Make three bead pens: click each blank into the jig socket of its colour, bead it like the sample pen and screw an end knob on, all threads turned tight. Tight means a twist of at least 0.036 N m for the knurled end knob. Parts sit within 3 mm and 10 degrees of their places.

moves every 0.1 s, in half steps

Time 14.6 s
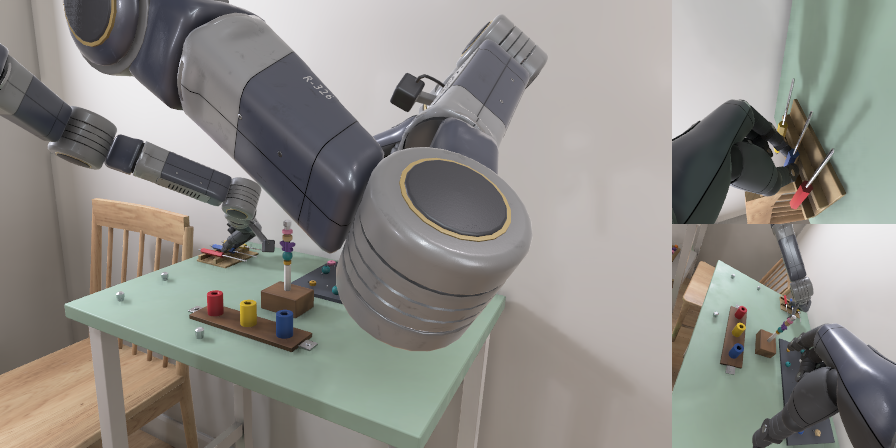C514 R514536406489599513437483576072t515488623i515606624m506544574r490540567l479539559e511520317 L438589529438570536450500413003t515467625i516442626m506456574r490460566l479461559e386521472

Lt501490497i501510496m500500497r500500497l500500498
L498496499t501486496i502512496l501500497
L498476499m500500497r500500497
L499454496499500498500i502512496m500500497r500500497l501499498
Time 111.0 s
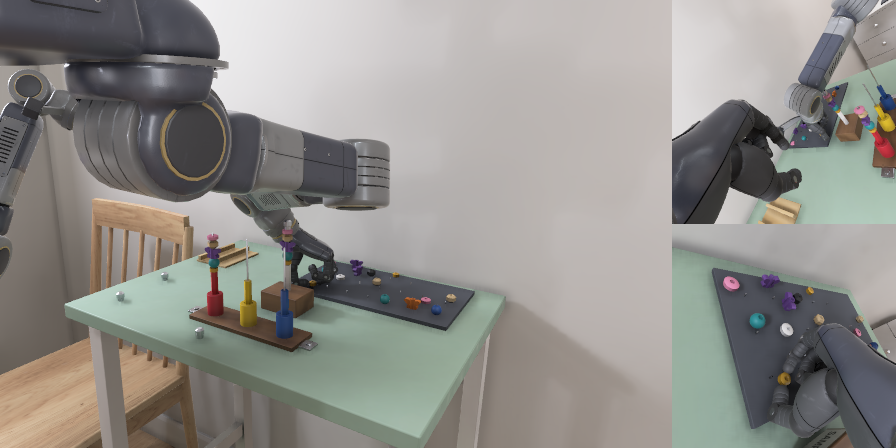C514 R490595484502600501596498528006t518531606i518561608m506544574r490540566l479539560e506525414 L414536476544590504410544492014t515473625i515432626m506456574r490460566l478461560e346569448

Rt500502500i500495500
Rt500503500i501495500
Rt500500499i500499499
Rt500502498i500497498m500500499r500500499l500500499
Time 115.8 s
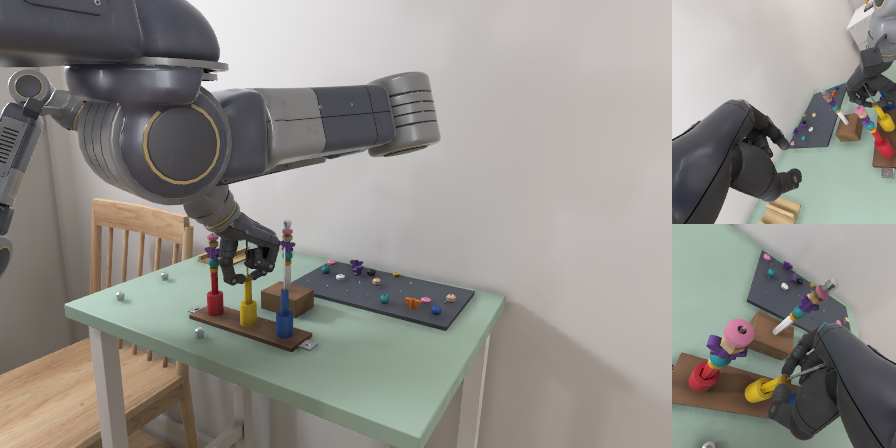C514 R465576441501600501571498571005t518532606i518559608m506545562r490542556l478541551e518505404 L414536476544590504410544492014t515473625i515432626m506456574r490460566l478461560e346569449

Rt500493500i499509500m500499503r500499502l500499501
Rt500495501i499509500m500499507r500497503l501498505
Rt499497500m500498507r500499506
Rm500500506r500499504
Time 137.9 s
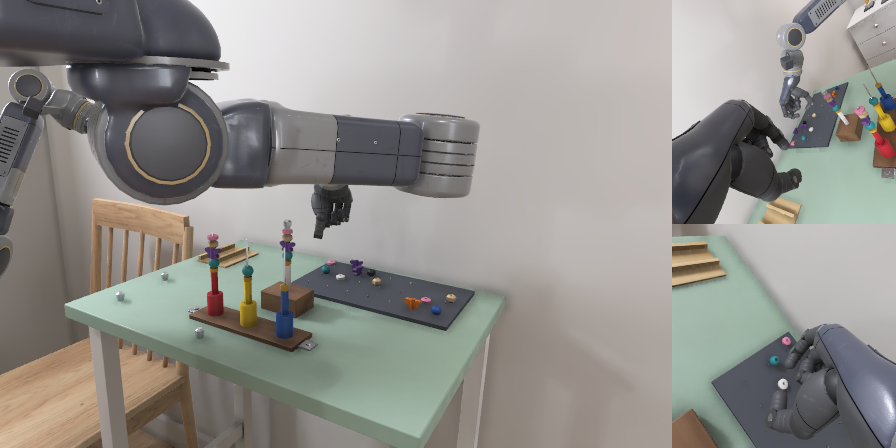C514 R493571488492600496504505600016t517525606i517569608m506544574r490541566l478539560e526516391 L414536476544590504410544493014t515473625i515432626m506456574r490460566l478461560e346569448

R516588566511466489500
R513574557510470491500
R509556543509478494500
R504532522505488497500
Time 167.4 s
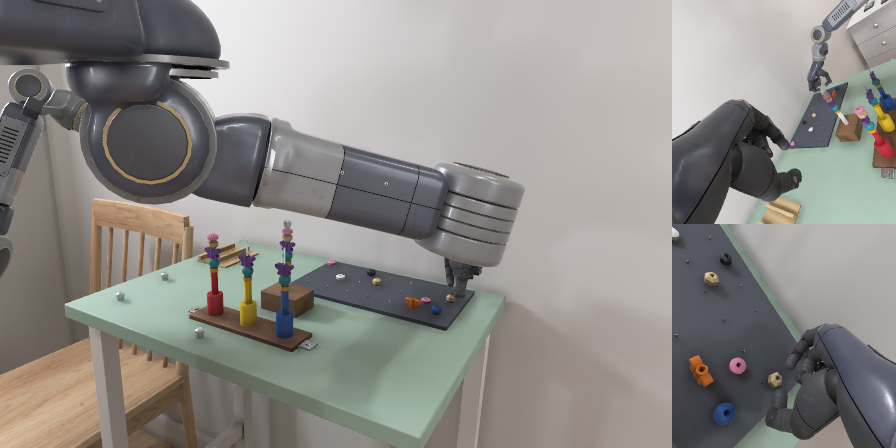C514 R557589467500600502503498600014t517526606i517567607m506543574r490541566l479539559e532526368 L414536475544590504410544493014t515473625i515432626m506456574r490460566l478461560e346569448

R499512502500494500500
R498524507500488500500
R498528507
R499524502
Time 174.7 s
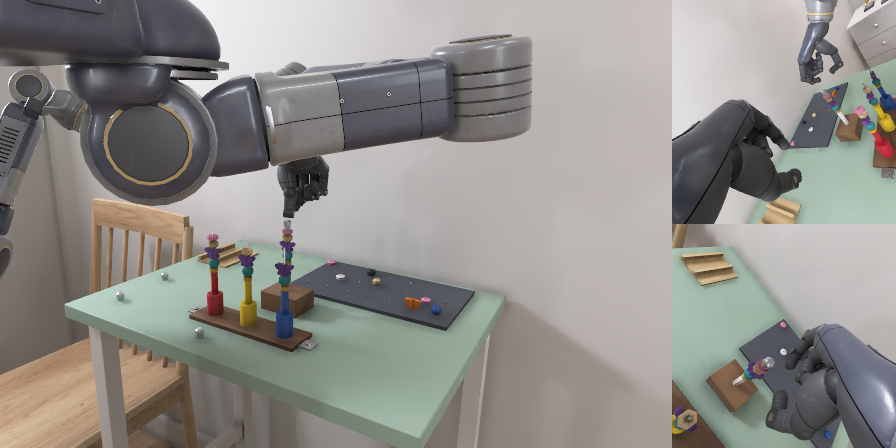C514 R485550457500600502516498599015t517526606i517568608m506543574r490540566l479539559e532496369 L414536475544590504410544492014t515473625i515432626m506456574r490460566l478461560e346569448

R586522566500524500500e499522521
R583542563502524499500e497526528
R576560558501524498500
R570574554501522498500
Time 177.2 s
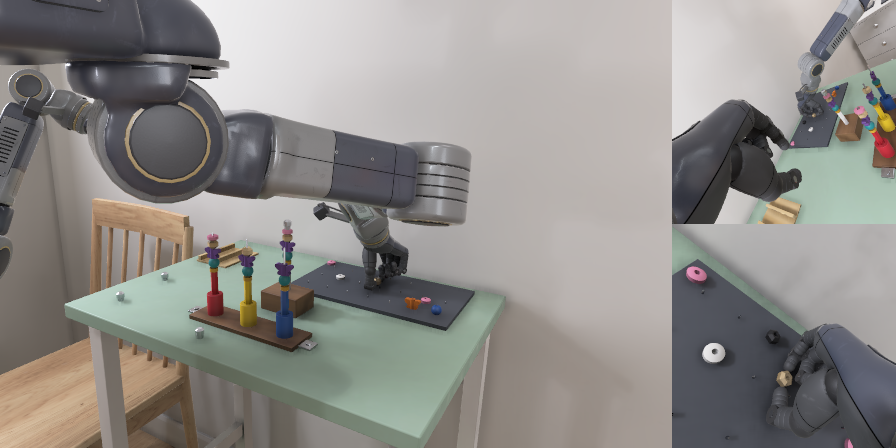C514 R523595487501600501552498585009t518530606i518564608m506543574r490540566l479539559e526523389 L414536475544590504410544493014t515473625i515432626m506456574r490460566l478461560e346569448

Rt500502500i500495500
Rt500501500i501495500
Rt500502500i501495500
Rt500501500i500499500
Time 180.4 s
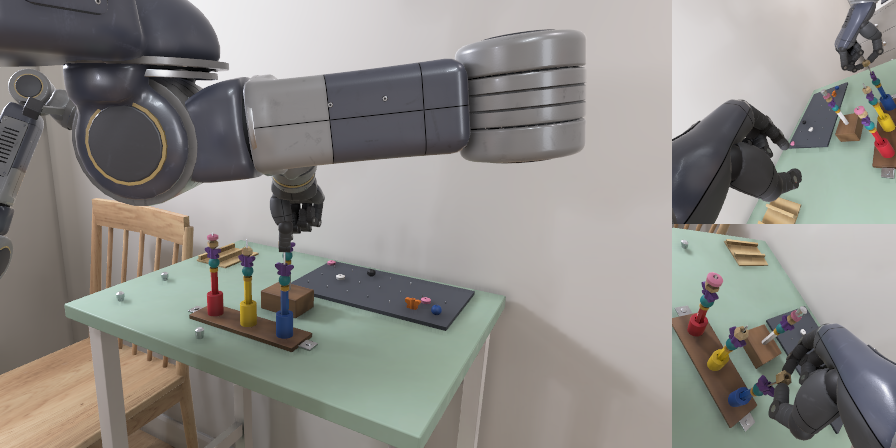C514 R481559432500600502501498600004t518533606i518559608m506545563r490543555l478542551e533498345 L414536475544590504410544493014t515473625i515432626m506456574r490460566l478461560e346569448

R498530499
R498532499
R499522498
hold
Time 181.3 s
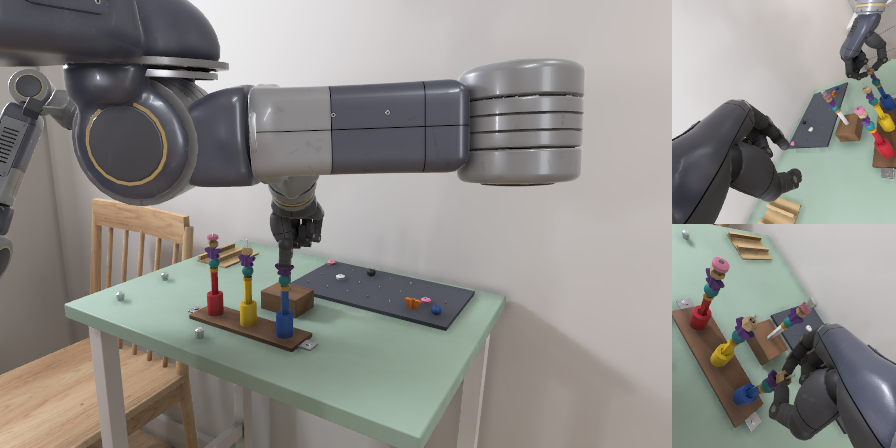C514 R481564432500600502500498600005t517533606i518560608m506545563r490543555l478542551e533503346 L414536475544590504410544493014t515473625i515432626m506456574r490460566l478461560e346569448

Rt500497500i500502499
Rt501496501i500504499
Rt500493500i499509499m500499503r500499502l500499501
Ri499507500m500499506r500498506l501498505
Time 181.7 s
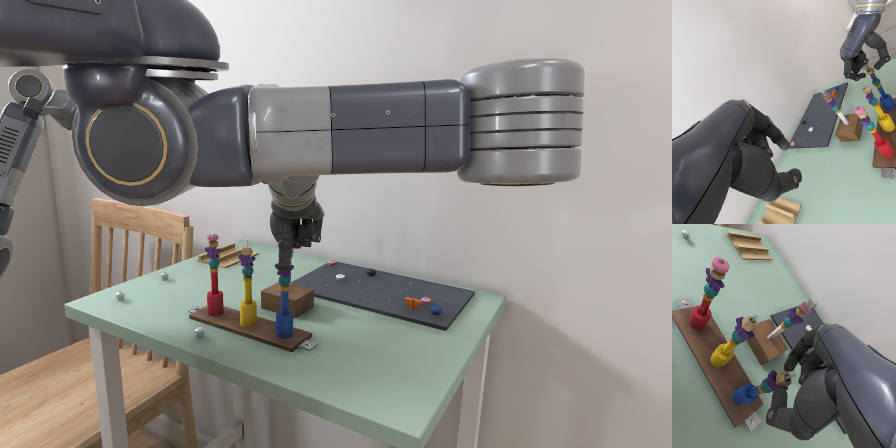C514 R481564432500600502500498600015t518526607i517567607m506544565r490542557l478541551e533503346 L414536475544590504410544493014t515473625i515432626m506456574r490460566l478461560e346569448

Rt499497499m500500506r500499504l500499504
Rm500500506r500497504l500499503
Rm500499505r500498504l500499504
R499484498m500499504l501499504e498480501
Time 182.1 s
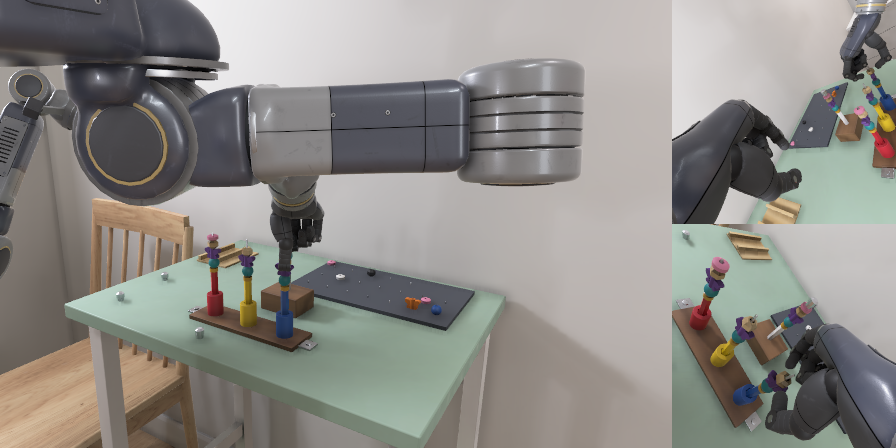C514 R481564432500600502500498600017t517524606i517569608m506544572r490539562l478539556e533503346 L414536475544590504410544493014t515473625i515432626m506456574r490460566l478461560e346569448

R500458500l501500503
R510452506500496500500r500500502
R526470514498490501500r500501501l500500501
R550498524500484500500r500501501
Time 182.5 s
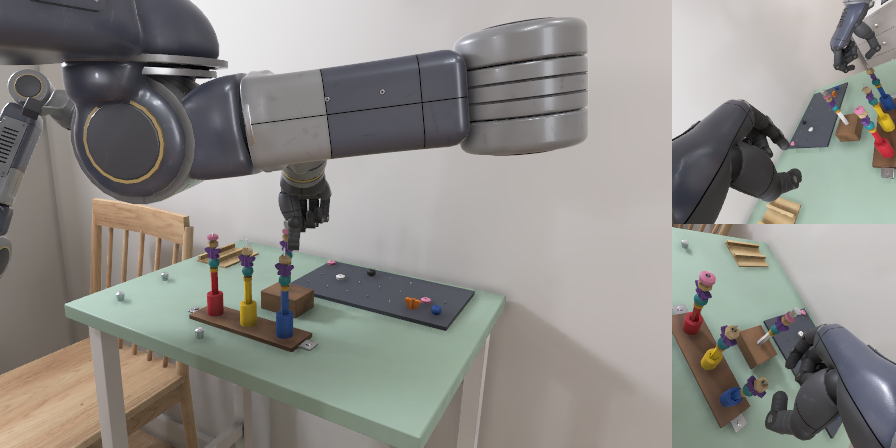C514 R485557434500600502495498600017t517524606i517569608m506543574r490540565l479539559e532497344 L414536475544590504410544493014t515473625i515432626m506456574r490460566l478461560e346569448

R572526537501476502500r500501501
R589544545501472502500
R596552549502470499500
R596554549501468498500
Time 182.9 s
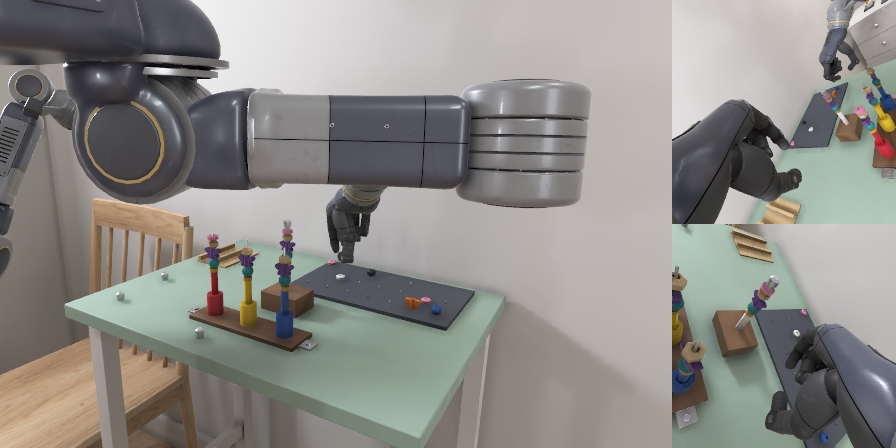C514 R505567444499600502475498597017t517524606i517569608m506543574r490540566l478539560e533507343 L414536475544590504410544493014t515473625i515432626m506456574r490460566l478461560e346569448

R596556549499466498500
R596554551501466498500e501568558
R598554550501468498500e498556569
R595552547501470498500e495544580
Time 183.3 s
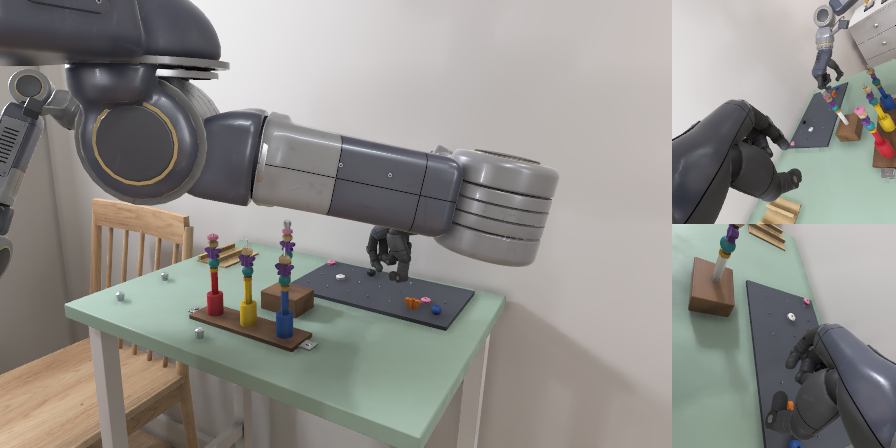C514 R526579456498600501452498588017t517524606i517569608m506543574r490540566l478539560e533521355 L414536475544590504410544492014t515473625i515432626m506456574r490460566l478461560e346569448

R586546543501472498500
R579542539501474498500
R567538534499478498500
R557532528499482498500
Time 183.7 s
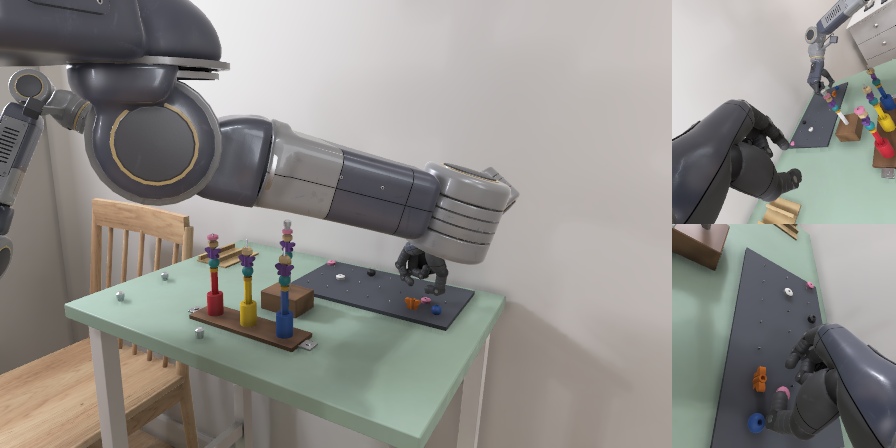C514 R542588464498600501437498577017t517524606i517569608m506543574r490540566l478539560e530527374 L414536475544590504410544493014t515473625i515432626m506456574r490460566l478461560e346569448

R538518517501488498500
R514506505
hold
hold
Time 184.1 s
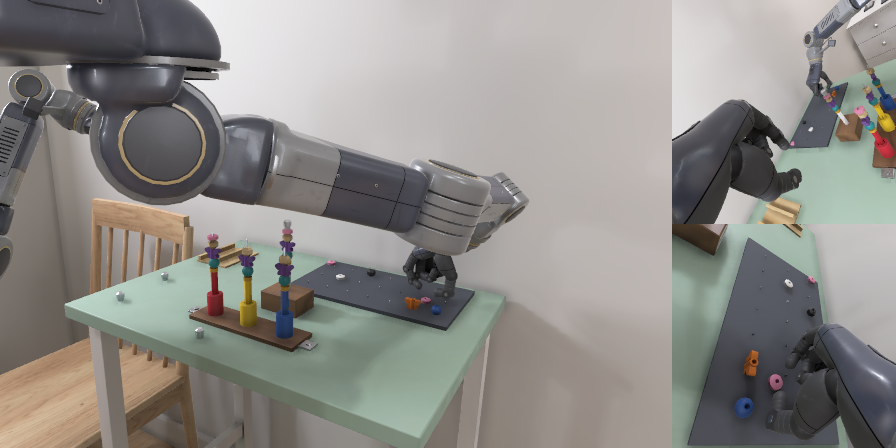C514 R545590466498600502434497575017t517524606i517569608m506543574r490540566l478539560e528528382 L414536475544590504410544493014t515473625i515432626m506456574r490460566l478461560e346569448

hold
hold
R497512503
R495524505
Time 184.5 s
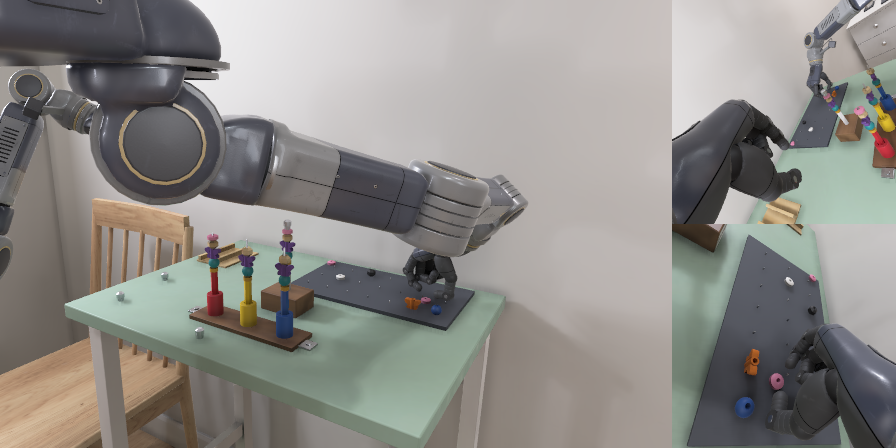C514 R545592466499600502434498575017t517524606i517569608m506543574r490540566l478539560e527528383 L414536475544590504410544493014t515473625i515432626m506456574r490460566l478461560e346569448

R495528503
R498522501
R498512499
hold
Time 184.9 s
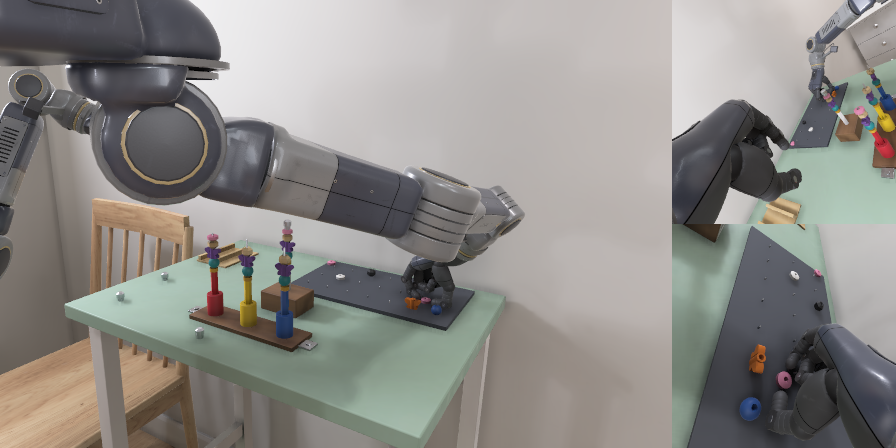C514 R544595467499600502434498575017t517524606i517569607m506543574r490540566l478539560e526530385 L414536475544590504410544493014t515473625i515432626m506456574r490460566l478461560e346569448

hold
Rt500500501
Rt501504501i501496501
hold
Rt501505500i501495500
Ri500495500
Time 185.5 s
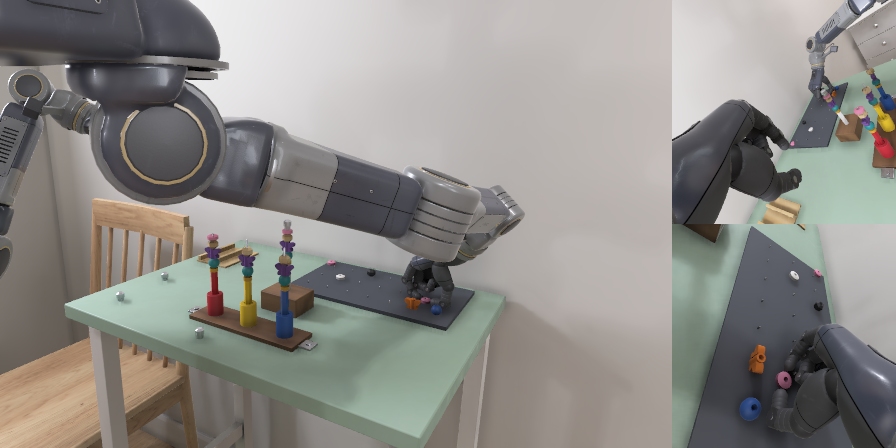C514 R544595467499600502434498575013t517527607i518566608m506543574r490540566l478539560e526530385 L414536475544590504410544493014t515473625i515432626m506456574r490460566l478461560e346569448

Ri500495500
Rt500503500i500495500
Rt500503500i500495500
Rt500503500i501495500
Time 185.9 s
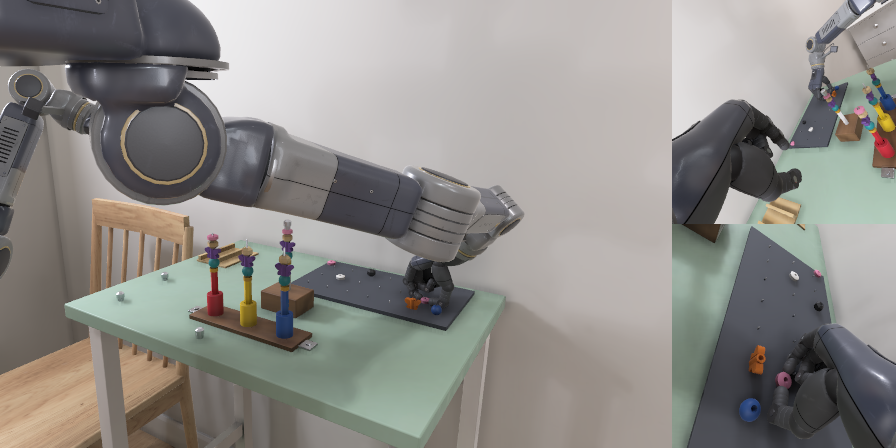C514 R544595467499600502434498575006t517530607i518560608m506543574r490540566l478539560e526530385 L414536475544590504410544492014t515473625i515432626m506456574r490460566l478461560e346569448

Rt500500499i500499499
Rt501503498i501497498m500500498r500500498l501501498
Rt501505497i501495497m500500497r500500497
Rm500500497r500500497l501500497
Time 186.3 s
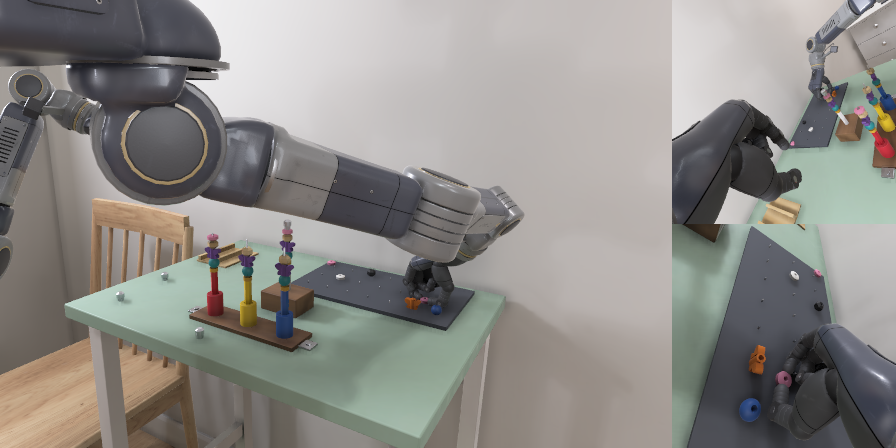C514 R544595467499600502434498575005t518532605i518560607m507544571r490540564l479540558e526530385 L414536475544590504410544492014t515473625i515432626m506456574r490460566l478461560e346569448

R499500496t500505499i501493498m500500497r500500497l500500497
R499488496m500500497r500500497
R499476496m500500497r500500497l500500498e508480498
R493466496i501493497m500500497r500500497l501501498e511478489
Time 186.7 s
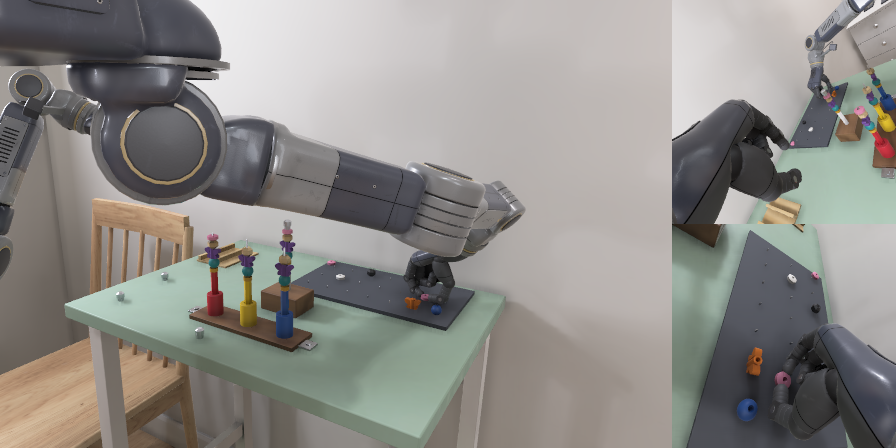C514 R544593467499600502434498575004t518532607i518559608m507544568r490540560l479540555e527529384 L414536475544590504410544493014t515473625i515432626m506456574r490460566l478461560e346569448

R482458494500502500500
R463446487500504500500t500505497m500500497r500501497l500501498
R443432480500504500500
R429420475500506500500
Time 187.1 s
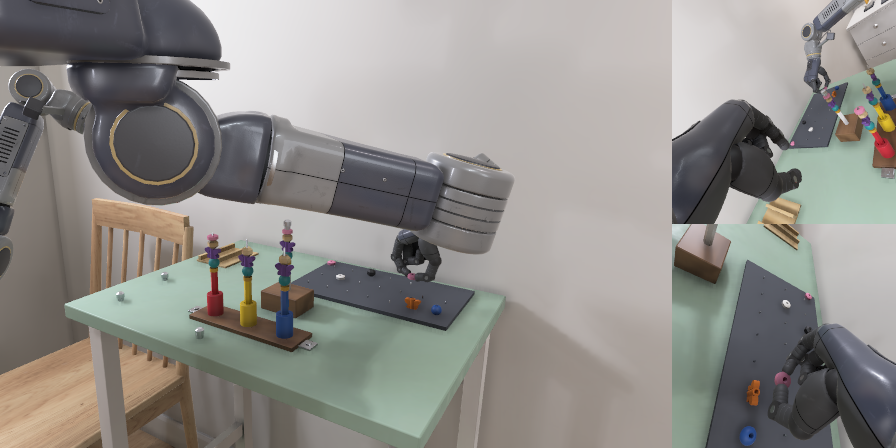C514 R535580464499600502436498577004t518532607i518559608m507544564r490541557l479541552e531525374 L414536475544590504410544493014t515473625i515432626m506456574r490460566l478461560e346569448

R420414474501508502500m500501498r499501499l500501499e518460443
R416412473501506502500e514452453
R414414473500506500500e510450460
R412420472500506500500r500502499l500500499e506452469
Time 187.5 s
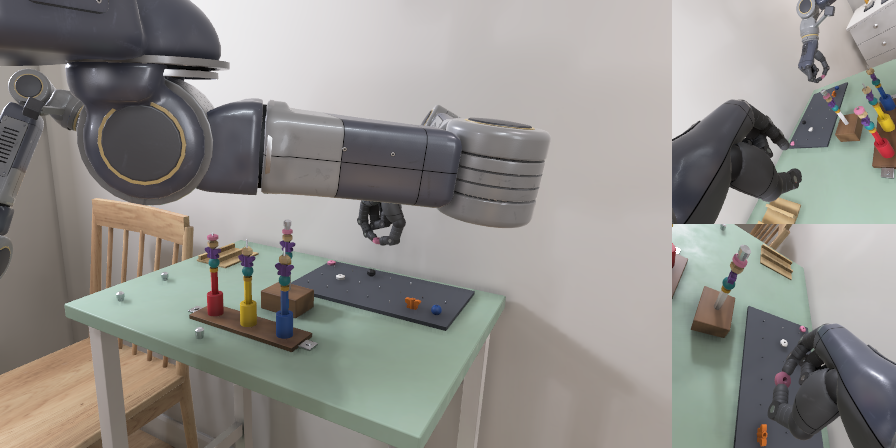C514 R517561458500600502440498580005t518532607i518559608m507545563r490542556l478542551e534515362 L414536475544590504410544493014t515473625i515432626m506456574r490460566l478461560e346569448

R407430469499506502500e503454474
R398444467499508502500e501456479
R391460465501508502500e499460482
R387478464501506502500e497460490
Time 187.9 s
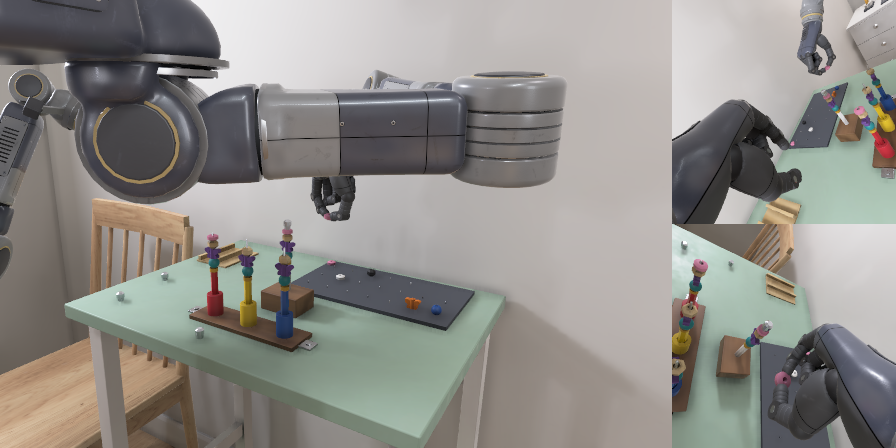C514 R495550451499600502445498583005t518532607i518559608m507545563r490543556l478542551e534504356 L414536475544590504410544493014t515473625i515432626m506456574r490460566l478461560e346569448

R387494464501506502500
R387508464500508500500
R389514463500508500500e497474526
R407514469e499498533
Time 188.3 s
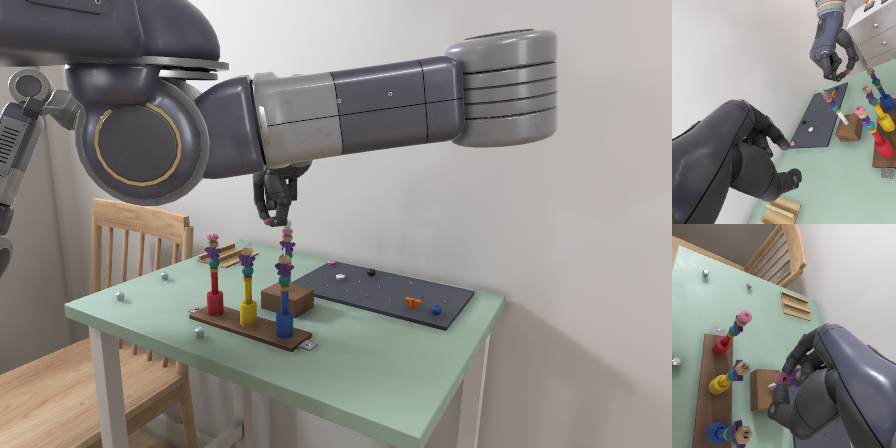C514 R471552444500600502449498586005t518532607i518559608m507545563r490543556l478542551e533496359 L414536475544590504410544493014t515473625i515432626m506456574r490460566l478461560e346569448

R432510477501504502500e500506531
R463504487e499500519
hold
hold
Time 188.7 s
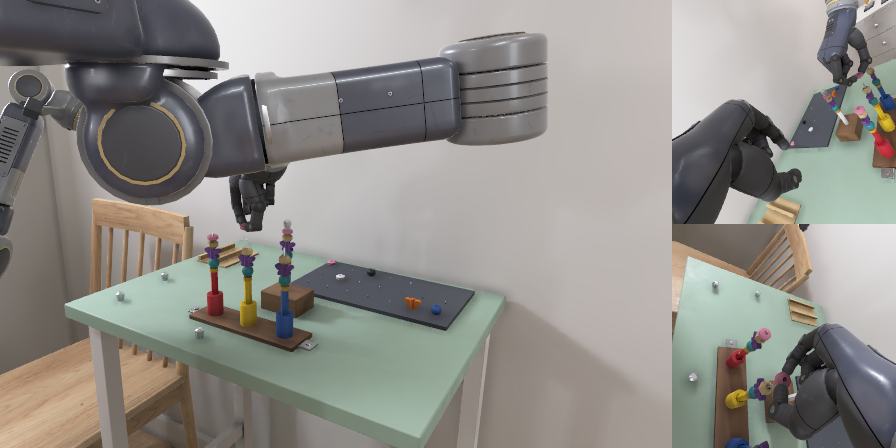C514 R464553442499600502450498587005t518532607i518559608m507545563r490543556l478542551e533497363 L414536475544590504410544493014t515473625i515432626m506456574r490460566l478461560e346569448

hold
R499514498
R499530498
R499534498
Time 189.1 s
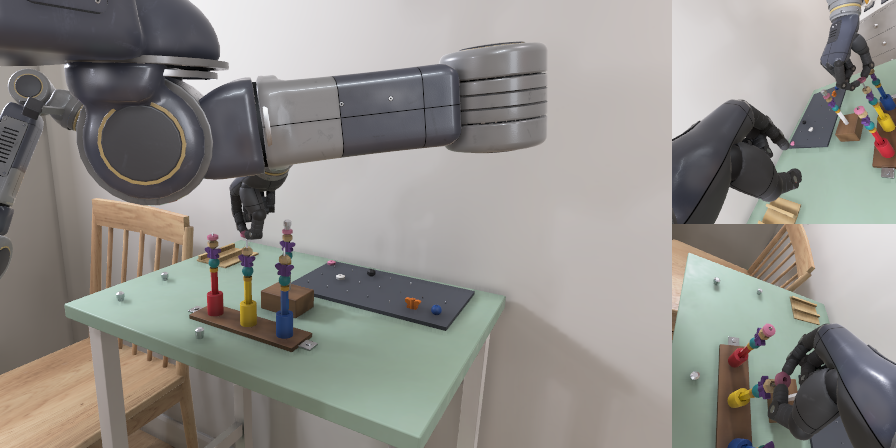C514 R464558442499600502450498587005t518532607i518559608m507545563r490543556l478542551e534498363 L414536475544590504410544493014t515473625i515432626m506456574r490460566l478461560e346569448

R502530499
R499518498
hold
hold
hold
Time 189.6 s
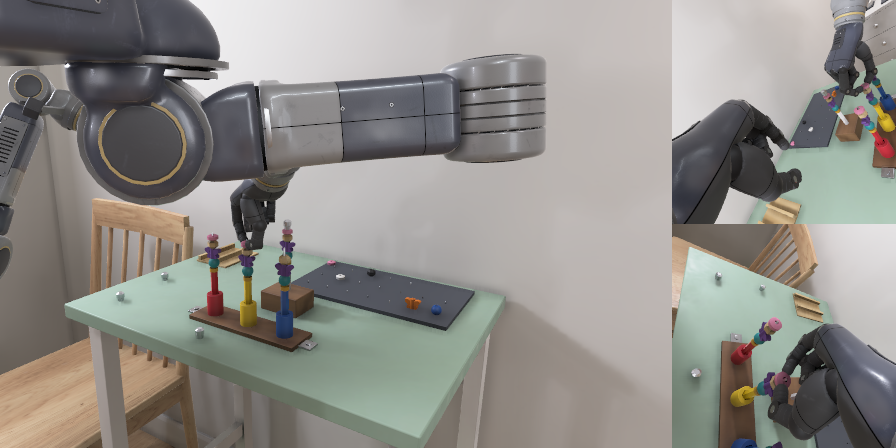C514 R464561442499600502450498587005t518532607i518559608m507545563r490543556l478542551e534501364 L414536475544590504410544493014t515473625i515432626m506456574r490460566l478461560e346569448

Rt500502498i501497498
Rt499500500i500499500
Rt500498500i500501500
Rt500497500i500502500
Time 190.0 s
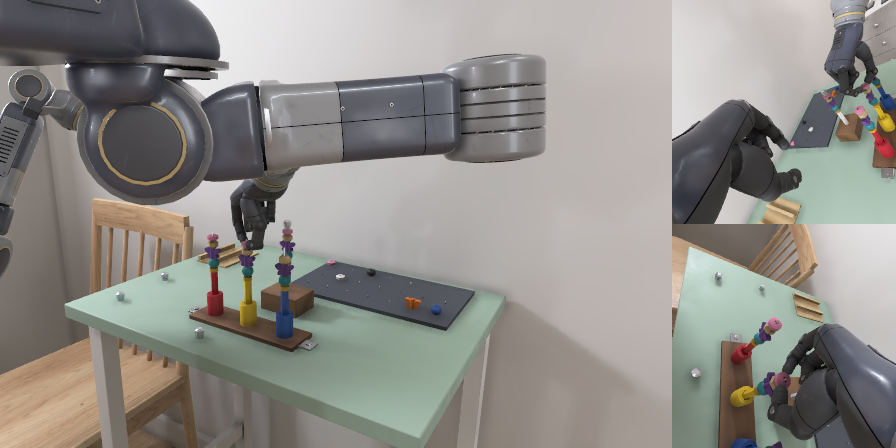C514 R464561442499600502450498587007t518530607i518561608m507545563r490543556l478542551e534501364 L414536475544590504410544493014t515473625i515432626m506456574r490460566l478461560e346569448

Rt500496501i499504500
Rt499493500i499509500m500499503r500499502l500499501
Rt499496499i499507499m500499506r500496504l501498505
Rm500500506r500499504l500499504
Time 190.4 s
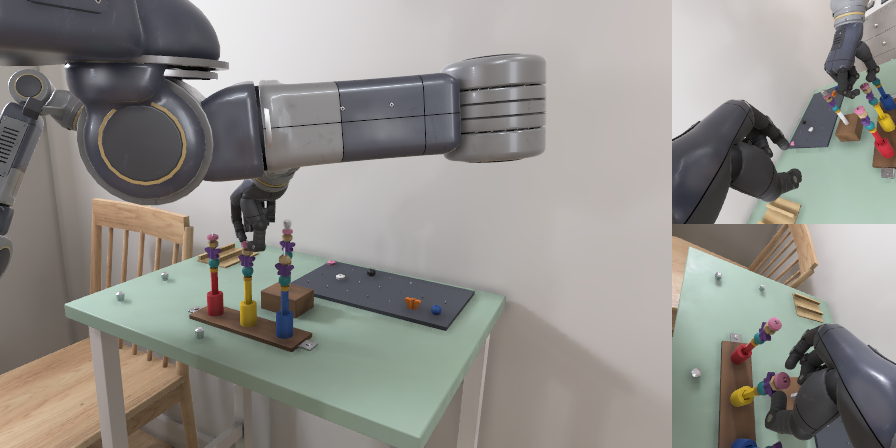C514 R464561442499600502450498587017t517524607i517569608m507543567r490541559l478540554e534501364 L414536475544590504410544493014t515473625i515432626m506456574r490460566l478461560e346569448

Rm500500506r500498504l501498504
Rm500500505r500500506l501499504
R501484502m500500504l501499504
R503458505e496476501
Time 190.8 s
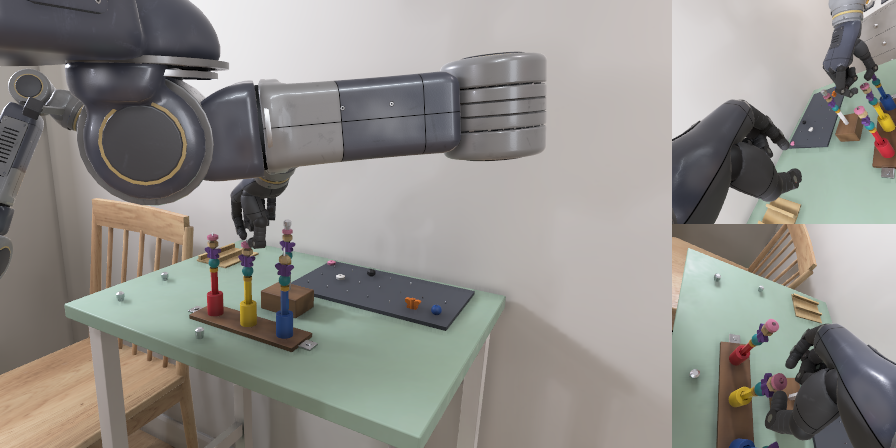C514 R465560442499600502450498587017t517525606i517569607m507544573r490540564l479539558e534501364 L414536475544590504410544493014t515473625i515432626m506456574r490460566l478461560e346569448

R511444524501510502500e494464508
R525448553501528504500m500500501r500500501e492472525
R536456581502542506500e493500545
R545458598502548506500e489498559
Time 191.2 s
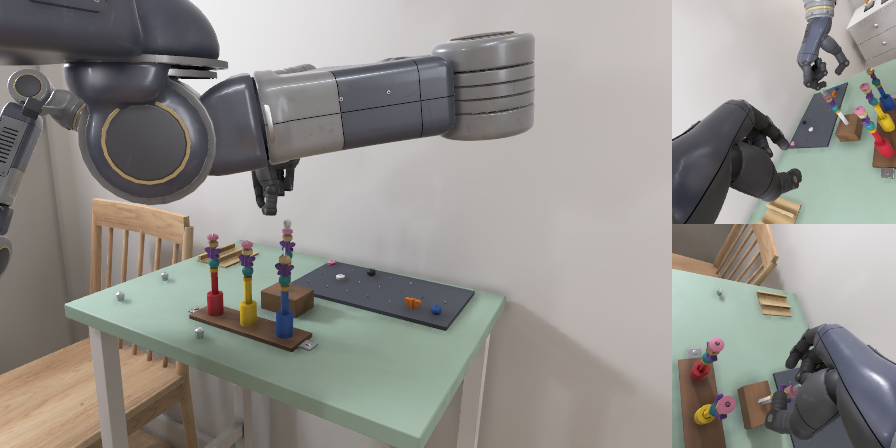C514 R471548456496600503471496596017t517525606i517569607m507544574r490541566l479539559e533496368 L414536475544590504410544493014t515473625i515432626m506456574r490460566l478461560e346569448

R549466607502552506500
R550480611502558506500
R547506607502560508500e473492578
R546536602504562507500e469504579
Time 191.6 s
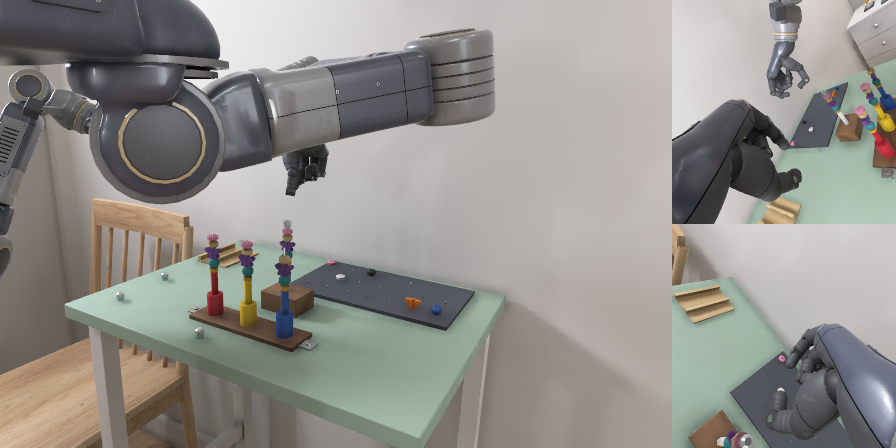C514 R482546480492600505514496599017t517525606i517569607m507544574r490541566l479539559e528493384 L414536476544590504410544493014t515473625i515432626m506456574r490460566l478461560e346569448

R544562594503560505500e467524579
R539584583503556505500e465542578
R534596574503554505500e460550575
R533600570503554503500
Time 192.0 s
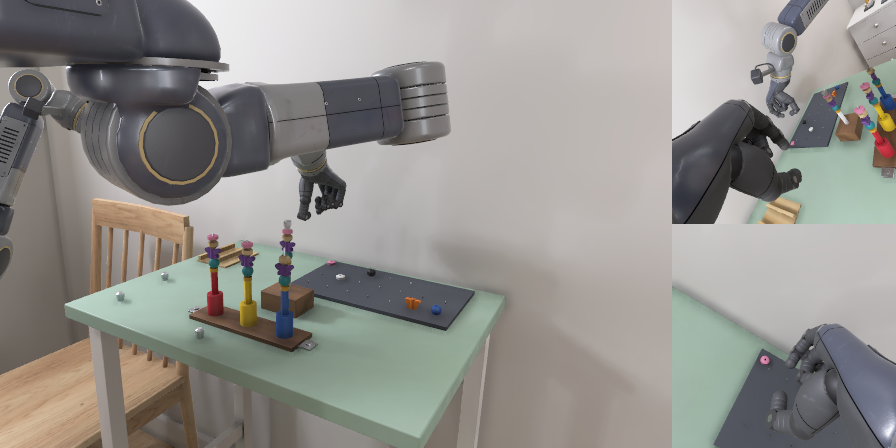C514 R490564498491599510554496584017t517525606i517569607m507544574r490541566l479539559e520501400 L414536476544590504410544492014t515473625i515432626m506456574r490460566l478461560e346569449

R531600568503552503500
R531602568503552505500e432570572
R529594561503548503500e424560566
R524576550502540501500e422552558
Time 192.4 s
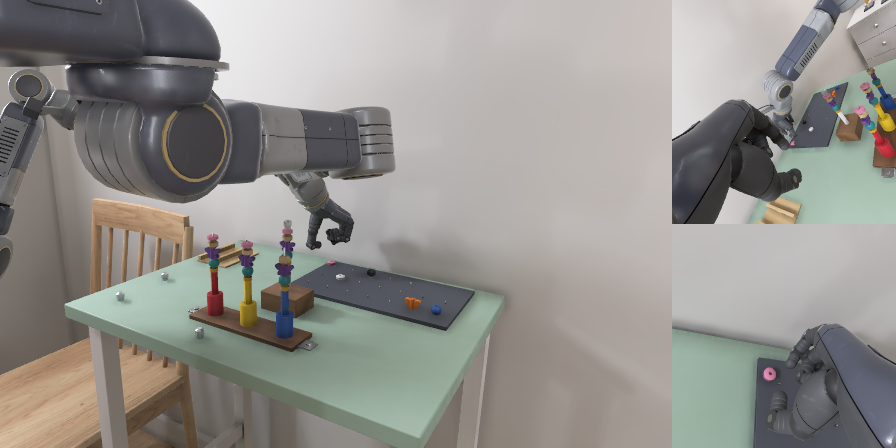C514 R496585513492599514581498559017t517525606i517569607m507544574r490541566l479539559e507514415 L414536476544590504410544493014t515473625i515432626m506456574r490460566l478461560e346569448

R517552531502526501500e442538538
R507524512
R502504499502502499500
R501500496
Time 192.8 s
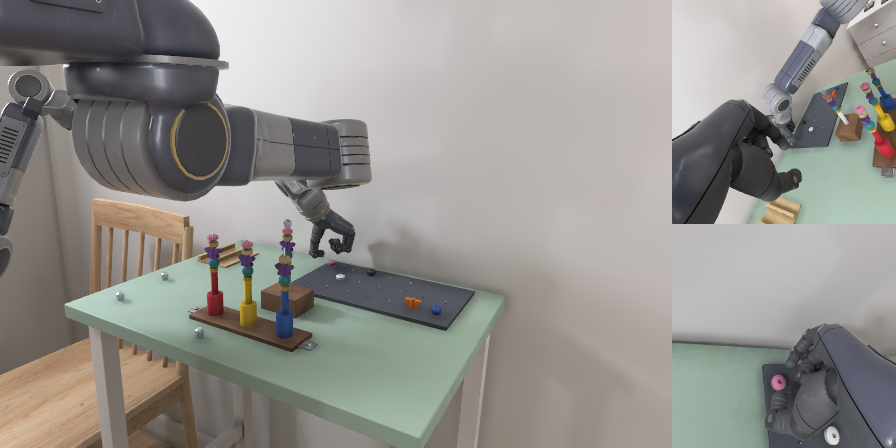C514 R498589516492598516585498552017t517525606i517569607m507544574r490541566l479539559e500519420 L414536475544590504410544493014t515473625i515432626m506456574r490460566l478461560e346569448

hold
R502508499
R506520500
R506526500
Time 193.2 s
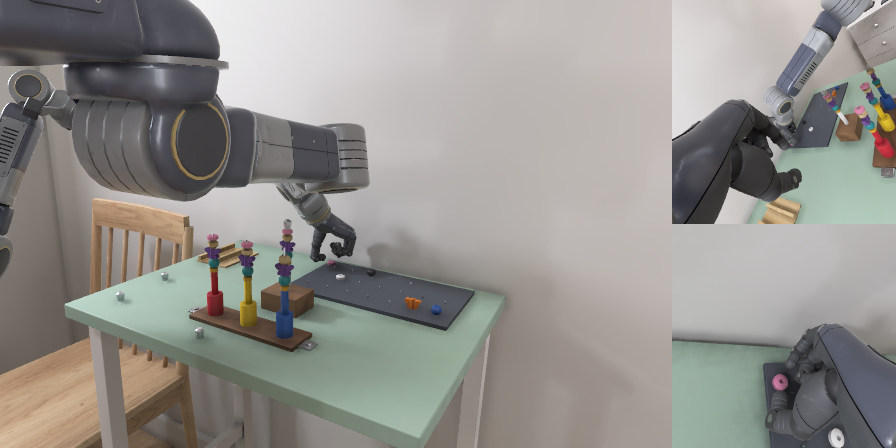C514 R499592517492598516585498552017t517525606i517569607m507544574r490541566l479539559e499521420 L414536476544590504410544492014t515473625i515432626m506456574r490460566l478461560e346569448

R504526499
R499518498
R501508496
R501502496
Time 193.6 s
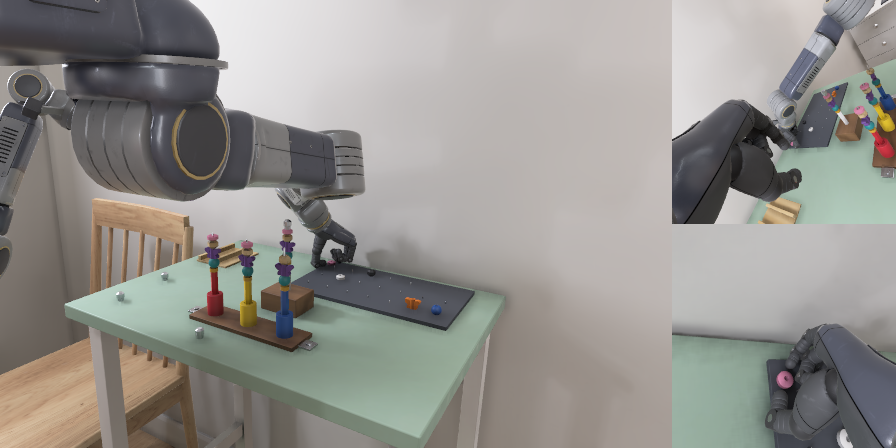C514 R499595517492598516585498552016t517525606i517569607m507544574r490541566l479539559e498523420 L414536475544590504410544493014t515473625i515432626m506456574r490460566l478461560e346569448

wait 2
Rt500504501i500495500
hold
Ri500495500
R503502497499502498500t500503500i500495500
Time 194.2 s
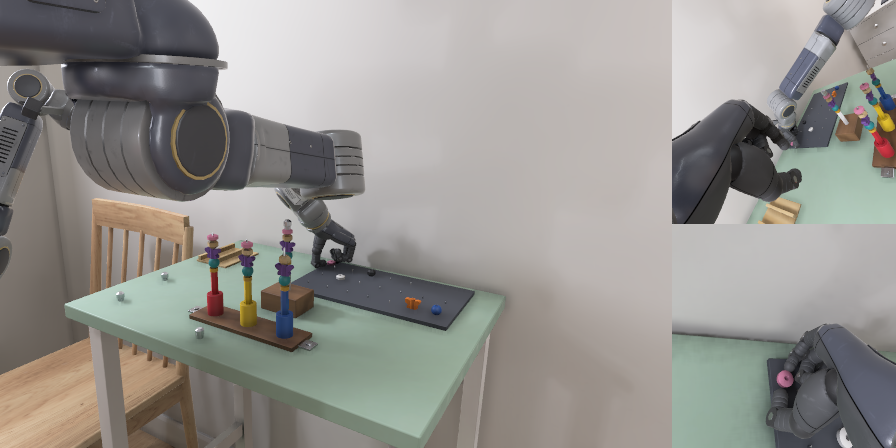C514 R499595517492598516585498552012t517527606i518564608m507544574r490541566l479539559e498523420 L414536475544590504410544493014t515473625i515432626m506456574r490460566l478461560e346569448

Rt500503500i500495500
Rt500504500i500495500
Rt500504500i500495500
Rt500505500i500495500
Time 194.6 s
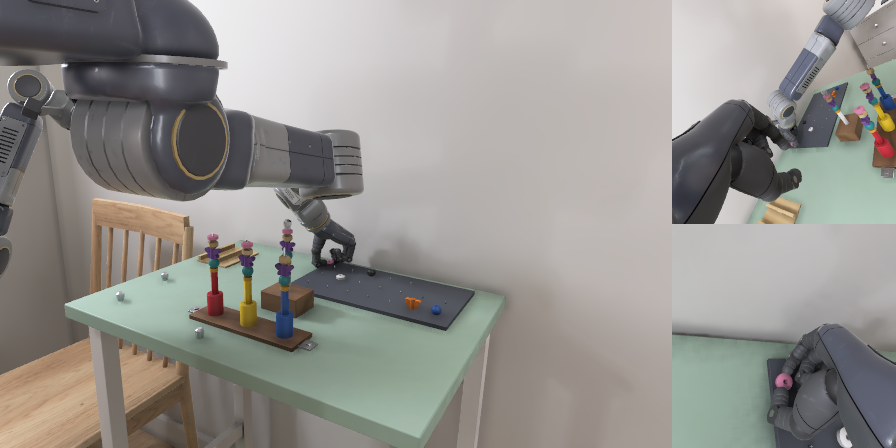C514 R499595517493598516586498552007t517529606i518559608m507544574r490541566l479539559e497523421 L414536475544590504410544493014t515473625i515432626m506456574r490460566l478461560e346569448

Rt500501499i500499499
Rt501503499i501497498m500500498r500500499l500501499
Rt501505498i501495497m500500497r500500497l501500497
Ri501494497m500500497l501500497
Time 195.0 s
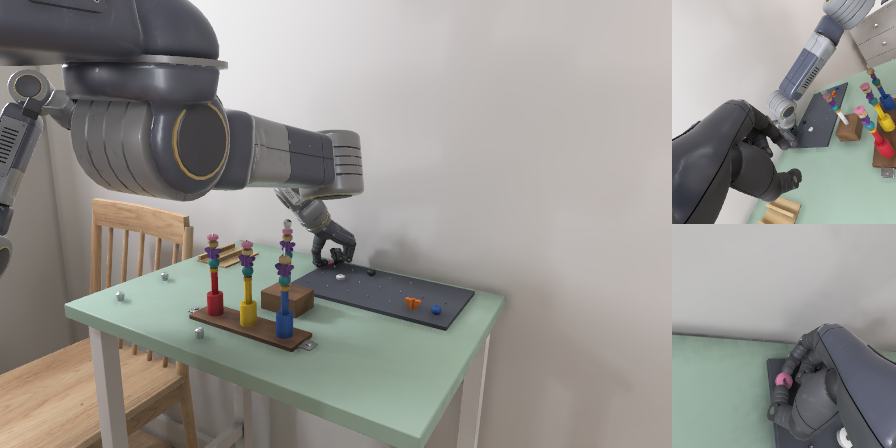C514 R499595517493598516586498552005t518531606i518559608m507544572r490541564l479539557e497523421 L414536475544590504410544493014t515473625i515432626m506456574r490460566l478461560e346569448

R501494498t500504498m500500497r500500497l501500497
R501482496m500500497r500500497l500500497
R499470490m500500497
R498464484500498500500t499502497i501496498m500500497r500500497l500501498
